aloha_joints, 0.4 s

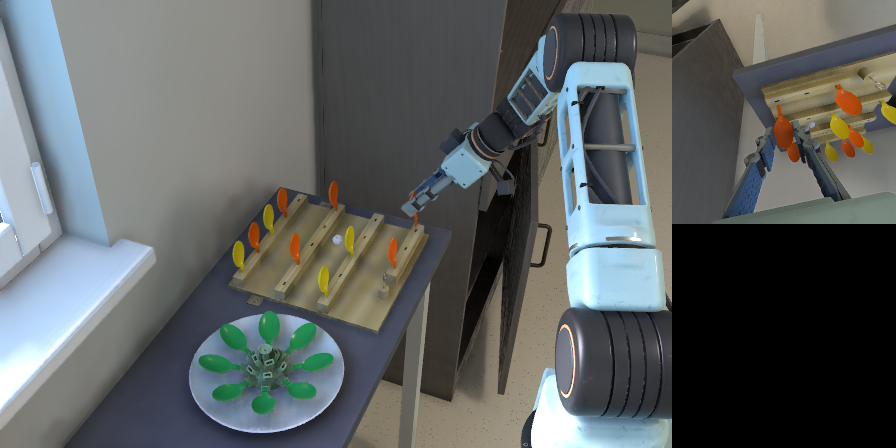R joints 70 56 1 81 54 42 70, 404 -543 95, 59 0 -81, 0 100 0, 30. Torso joints 371. Base. Camera 81 586 968, 31 -72 -62, -92 -39 0
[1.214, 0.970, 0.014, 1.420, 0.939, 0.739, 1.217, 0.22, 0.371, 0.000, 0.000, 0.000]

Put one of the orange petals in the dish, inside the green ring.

[1.141, 0.808, -0.018, 1.514, 0.828, 0.752, 1.164, 0.21, 0.371, 0.000, 0.000, 0.000]
